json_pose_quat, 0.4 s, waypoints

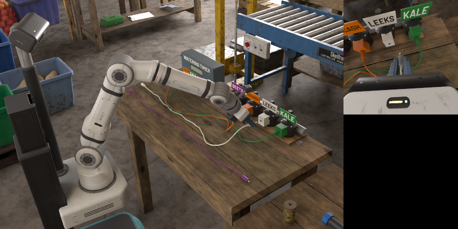R 672 -254 928, 63 -4 -78, -6 -100 1, 12. Base. Camera -128 -1329 1834, 33 77 -54, 90 -43 -7
{"arm": {"position": [0.672, -0.254, 0.928], "rotation": [0.014, 0.943, -0.025, 0.333], "gripper": 0.012}, "base": [0.000, 0.000, 0.000]}

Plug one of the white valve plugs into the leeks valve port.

{"arm": {"position": [0.698, -0.228, 0.899], "rotation": [-0.019, 0.941, 0.056, 0.332], "gripper": 0.000}}
